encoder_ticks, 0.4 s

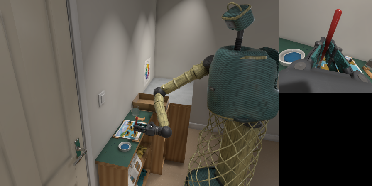R joints 50 29 87 104 -36 110 101, 737 -99 121, 86 -50 0, -50 -86 2, 13. Torso joints 795. Camera 1033 1161 944, -23 -89 -38, -97 24 1
2622,2373,3039,3234,1643,3304,3194,13,795

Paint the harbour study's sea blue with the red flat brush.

2584,2376,3078,3254,1623,3298,3159,0,794
